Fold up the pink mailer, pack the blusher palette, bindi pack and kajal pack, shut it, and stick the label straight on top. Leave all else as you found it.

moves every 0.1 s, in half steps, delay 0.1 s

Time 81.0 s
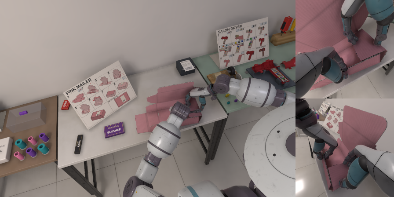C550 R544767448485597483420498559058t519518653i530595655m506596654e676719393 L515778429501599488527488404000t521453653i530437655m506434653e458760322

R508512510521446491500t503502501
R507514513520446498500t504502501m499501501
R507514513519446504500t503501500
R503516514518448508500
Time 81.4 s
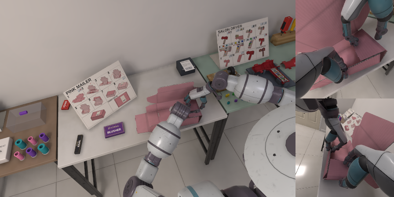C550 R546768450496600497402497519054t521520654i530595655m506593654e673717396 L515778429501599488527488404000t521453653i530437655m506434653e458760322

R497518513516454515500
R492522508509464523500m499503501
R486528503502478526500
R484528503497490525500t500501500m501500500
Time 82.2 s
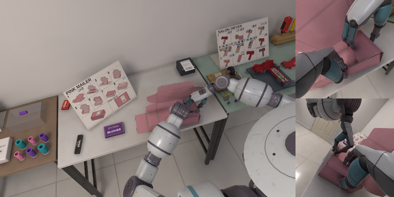C550 R543772451474596503404474485057t522519653i530596655m506597655e672726392 L515778429502599488527488404000t521453653i530437655m506434653e458760323

Rm500498499
hold
R498506502t499503499
R498508502
hold
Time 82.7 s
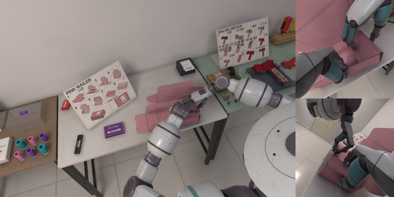C550 R543773451474596503404474486056t521520653i530596655m506596654e672726392 L515778429502599488527488404000t521453653i530437655m506434653e458760323

R498506502500500500500
Rm500498500
hold
Rt500502500
R499510506497500497500t500500501i500496500m500496500
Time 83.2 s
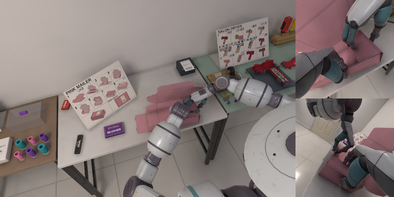C550 R543773451474596503404474485055t521520653i530596655m506596654e672726392 L515778429502599488527488404000t521453653i530437655m506434653e458760322

R500516508496500491500i500495500m500495500
R501522512495500487500i500495500m500499500
R501522514495500485500t500501500i499500500e482486518
R503524512495498485500t501507499i499497499m500498499e482486518
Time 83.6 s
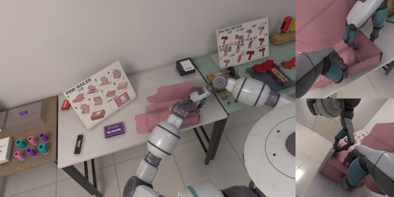C550 R543775452480598500403480486052t521520654i530592655m506594655e670725394 L515778429502599488527488404000t521453653i530437655m506434653e458760322

R505522513497500484500
R505524511499500484500i500496500m500497500
R505520511501500485500t500503500i500496500m500497500
R504524507502500483500
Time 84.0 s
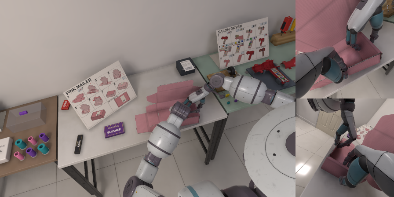C550 R545779454490599499402490486045t522527653i530591654m506592654e666723397 L515778429501599488527488404000t521453653i530437655m506434653e458760323

R502524508502498481500t500503500i500496500m500497500
R499518506501498485500i500496500
R497512505500498490500t500503500i500496500m500498500
R498506502t500504500i500495500m500497500
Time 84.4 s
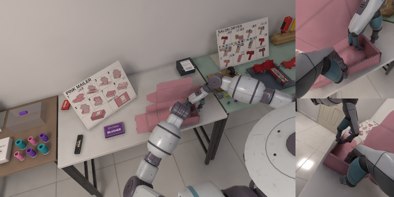C550 R547782455496600500401497487039t522529653i530588654m506590654e665722399 L515778429501599488527488404000t521453653i530437655m506434653e458760322

Rt500505499i500495499m500497500
R497502503t500505499i500494499m500496500
R497502503t500506499i500493499m500496500
R497500503t500505499i500493499m500496499
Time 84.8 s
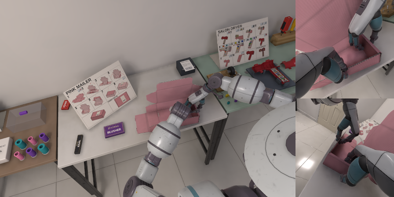C550 R547782455497600501401497487030t522535652i530585654m506586654e665722399 L515778429501599488527488404000t521453653i530437655m506434653e458760322

Rt500505499i500492499m500496499
Rt500505499i500491498m500495499
R498502502t500505499i500491498m500495499
Rt500506499i500490498m500495499
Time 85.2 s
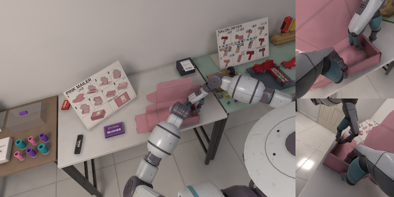C550 R547782455497600500401497487022t523540651i530583655m506584654e664722399 L515778429502599488527488404000t521453653i530437655m506434653e458760322

Rt500506499i499489498m500494499
Rt500506498i499489497m500494498
Rt500508498i499487497m500493498
Rt501509498m500493498
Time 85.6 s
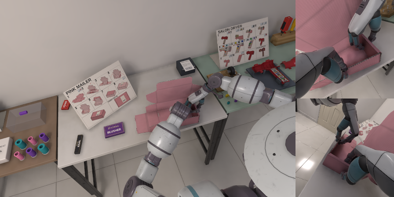C550 R546782455497600500401497487018t522543651i530581655m506582654e664722399 L515778429502599488527488404000t521453653i530437655m506434653e458760322

Rt501510497i500487496m500493498
Rt501511497i500487496
Rt501512496i500486496m501493498
Rt501513496i500486496m501492498
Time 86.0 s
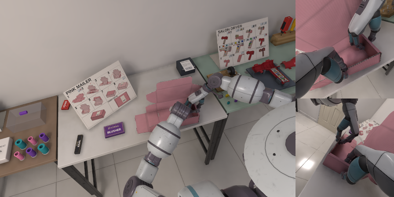C550 R547782455497600500401497486015t522544651i530579654m505580654e664722399 L515778429502599488527488404000t521453653i530437655m506434653e458760322

R498498502t501514496i500485496
R498496502t501515495m500493498
R498492502t501517494i499485495m500493497
R498492502t501518494i499485495m500493498
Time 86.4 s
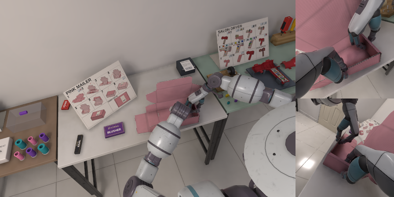C550 R547781456498600500401498486009t523546651i530575654m506576654e664721399 L515778429502599488527488404000t521453653i530437655m506434653e458760322

Rt502518493m500493498
R498496500t502519493i500486495
R496496501497498497500t503520492i500486495m500494498
R496498501t503521491i500485495
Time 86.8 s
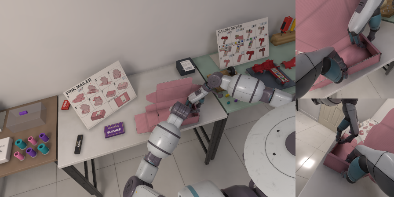C550 R547781456499600501401499486004t522548651i529572653m506573653e664721399 L515778429502599488527488404000t521453653i530437655m506434653e458760322

Rt503523491i500484495m501492498
Rt503524490i500483494
Rt504526489i500482493m500491497
Rt504527488i499481492m500491496
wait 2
R497504503 L501518496504500501500t502483494i499511495m501504498
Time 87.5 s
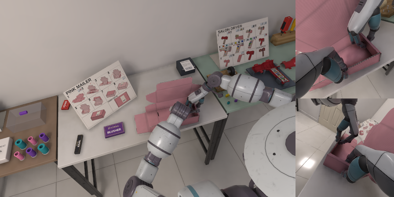C550 R547780456499600500401499486003t522548651i528571654m506572654e664721399 L515778429502599488527488404000t521453653i530437655m506434653e458760322

R497510503499498496500 L503514493511500502500t500501500i500501500m500501500
R497514505 L504508491513502501500i500499500m500499500
R497514505499496496500 L504504491511502502500
R497516505 L503500495509500502500t501499500i500499500m500498500
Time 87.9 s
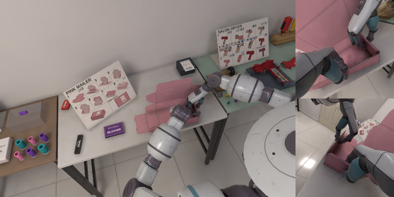C550 R547782456499600500401499485003t521548651i528571654m506572654e663721400 L515778428501600494527494404001t520456653i530436655m506434653e457761319

R499522504 L502496500t501500500
L502472502500500500500t500504500i500495500m500495500
L507444503500502500500t500506500i500489499m500493501e497484525
L517436504511504502500t500504500i500488499e494484520
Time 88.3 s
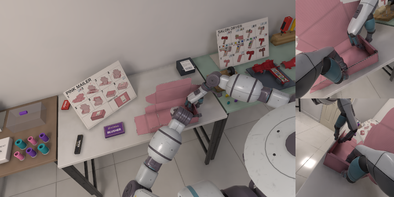C550 R546782457499600500401499484003t521548651i528571654m506572654e662721400 L515776428500600498527498404004t521457653i530433655m506431653e456761318

L528446504523508503500t501501500i500494500
Rt503526489i501480492m501490496 L538468504538514504500t501499500
L544486503548518506500i500502500
L545498500553520507500
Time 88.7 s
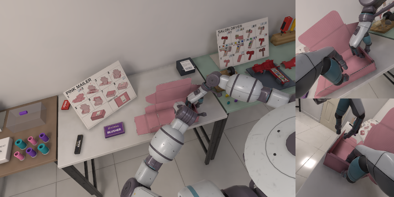C550 R546782457499600500401499484003t522548651i529571654m506572654e662721400 L521763429498599515521515403016t521460653i530423655m506425654e455760319

L547498500555520506500
L550500503554520504500e495526431
L554502511552520505500e506526443
L563502527542516503500e529528475
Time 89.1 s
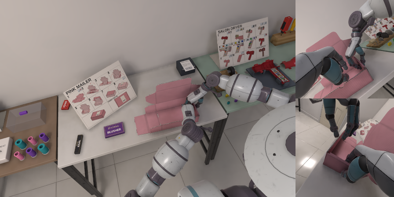C550 R546782457499600500401499484003t522548651i530571654m507572654e662721400 L531761430497586551506551414014t521460653i530425654m506425654e454765305

L568504540527512500500
L563508544518508498500
L549518536512504499500
L527528521
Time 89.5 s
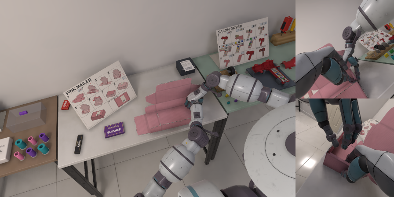C550 R546782457499600500401499484003t522548651i530571654m507572654e662721400 L544761438502573568498568427014t521460653i530425654m506425654e462771305

L508532510e509506494
L499534504
L497534503
L497538503t499506501
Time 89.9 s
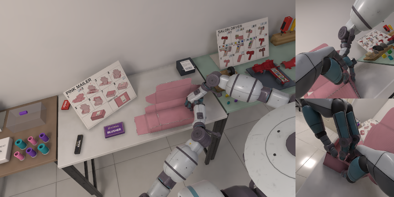C550 R546782457499600500401499484003t522548651i530571654m507572654e661721400 L548765440502571571497571429009t522454652i530425654m506425654e466773304

L497540507t499511503
L496536509t498517505
Lt498523506
Lt498528507
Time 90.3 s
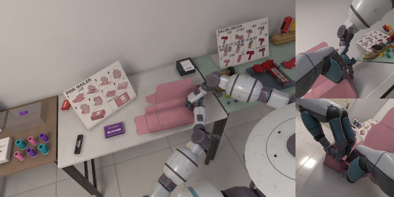C550 R546782457499600500401499484003t522548651i530571654m507572654e661721400 L549768439502571571497571429000t522443648i530425654m506425654e467774302

L496526511498500500500t498532508
Lt498535508
Lt498538508
Lt498541508
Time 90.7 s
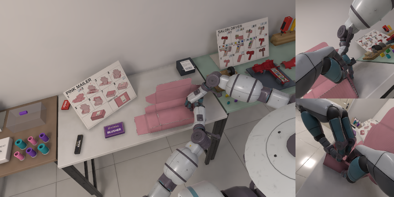C550 R546782457499600500401499484003t522548651i530571654m507572654e661721400 L549768439503570571497571430000t522443648i530425654m506425654e467774302

L496534509t498544508
L496540509t498546507
L496548509t499548507
L496552509t499550507
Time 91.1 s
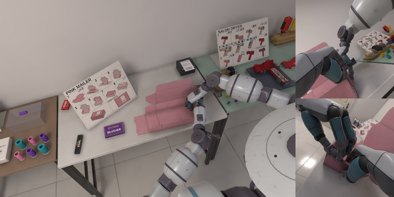C550 R546782457499600500401499484003t522548651i530571654m507573654e661721400 L549768439503570571497571430000t522445649i530425654m506425654e467774302

Lt499552506
Lt500556506
Lt500557506
Lt501558507
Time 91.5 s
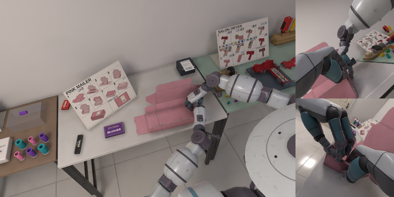C550 R546782457499600500401500484003t522548651i530571654m507573654e661721400 L549768439503570572497572430000t522443647i530425654m506425654e467774302

L494548511
Lt502558507
hold
Rt503520493i500485495m500492497 L496548511t502560506i500497500m500497500
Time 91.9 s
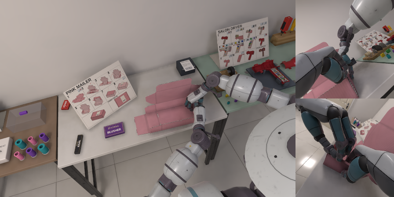C550 R546782457499600500401500484003t522548651i530571654m507573654e661721400 L548768439503570572497572430000t523444648i530425654m506425654e467774302

R500510502t501507498i500495498m500497499 L496540511t503563505i500494500m500494500
R500502502t500499500i499500500m500501500 L498530511t503567504i500491500m500491501
R500502502i500501500 L498522509t504569502i500490500m500489500e497498503
L499516504t504567501i500490500m500490500
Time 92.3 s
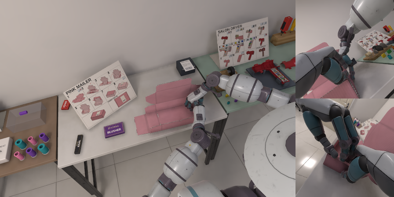C550 R546782457500600500401500484006t521547652i530572654m506574655e662721400 L548767440503570571497571430010t525449649i530419654m506419654e467774302

Rt500500499i500500499m500501500 L500514500t505563499
Rt500497499i500502499m500503499 L501506496t502559498m500492501
Rt500492500i500507499m500507499 L497488486t501555498m500491502
Rt500487502i500512500m500510500 L487472478494500499500t501548497m500491502e473486500
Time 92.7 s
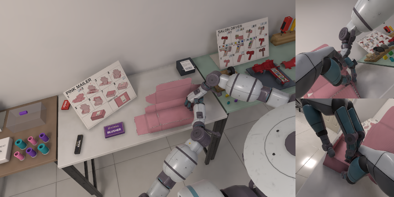C550 R546781457500600499401500484009t522545651i530574654m506576654e661721401 L548763440503570571497571430034t528467654i530409654m506414653e466773305

Rt500486502i500515500m500511500 L457470471487504495500t501537496e440466497
Rt500490502i500509501m500507501 L425472467479506490500t498513498m500501500e408446490
Rt500494501i500503501 L397472467472508486500t493479502m500503500e382424483
R499500496 L384480466466510483500t492471502e370406475
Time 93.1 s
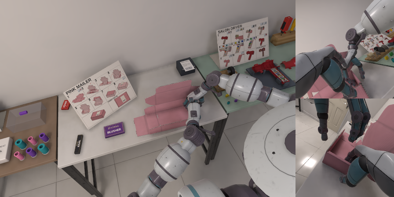C550 R546781457500600500401500484039t521530653i530590654m506588654e662721401 L538755434508577564498564423079t528507652i530409654m506407655e454767304

R503478493 L380488465463510481500t495473500e370396467
R502448489i500499500 L386488468463508481500e381392463
R498432482500508500500m499500500 L408488473470508486500e409406467
R494436475500520500500 L428494481477506489500e434426471
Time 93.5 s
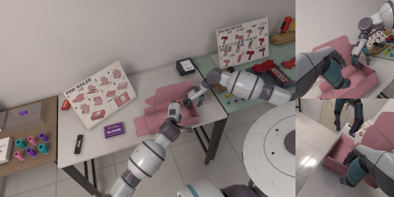C550 R546775456500600500401500484040t521528653i530589655m506589655e663718401 L517752427520587545500546411048t522477653i530409654m506409655e429746298

R485462469498540500500 L431512495480504484500e449442472
R476484464498554502500 L423524511481504480500
R471500463498558502500 L402534521480504474500
R470500466500556502500 L387536527477504468500
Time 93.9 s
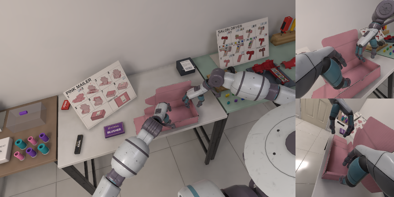C550 R542764449500600500401500516040t521528653i530588655m505589655e669715400 L499753426533589530501531405046t522475653i530409654m506409655e417733292

R472500467500554502500e503510493 L381536528476504466500
R474502467500552500500 L383536528479502468500e488478492
R476502466502554500500 L384536530479502468500e516528500
R472500465502558502500 L380544532476504464500e529548520
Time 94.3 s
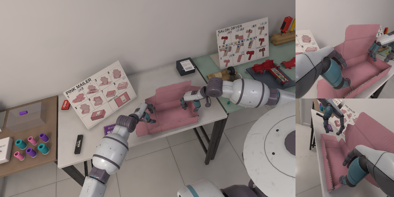C550 R537763443500600500415499553040t521528653i530588655m505589655e670717398 L475760431554583515504515401046t522475653i530409654m506409655e410723289

R470498464502562502500 L387550543478500466500
R470500464500562500500 L416552566486494472500
R468498464502562500500 L451552583494488481500
R469500462502564500500 L477554593497486486500
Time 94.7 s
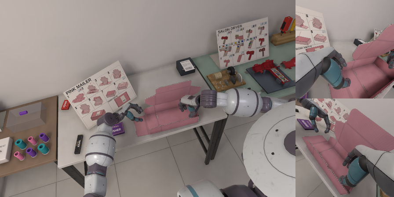C550 R530762435498600502447498585040t521528653i530588655m505589655e661726398 L455769442572569505507501400046t522475653i530409654m506409655e417732297

R472504465502558498500 L500552586500484492500
R478518474500542498500e433532500 L527542566501488496500
R486526485500526498500 L546532541500492500500
R496518493 L558522522500494502500e515510511
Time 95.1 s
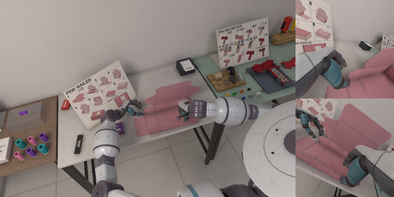C550 R525764429498600503481497598040t521528653i530588655m505589655e645735398 L456779458576564511515499401046t522475653i530409654m506409655e428738312

L551514509e507506503
L529506502
R500504498500500498500
hold
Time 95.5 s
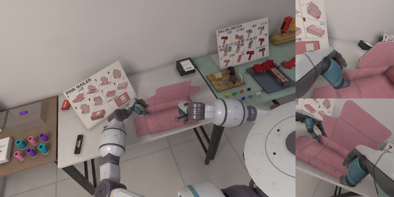C550 R525765429499600503483497599040t521528653i530588655m505589655e643736398 L465781460575565513517500402046t522475653i530409654m506409655e430740314

R498502500
hold
L502502500
R502500498 L502504502
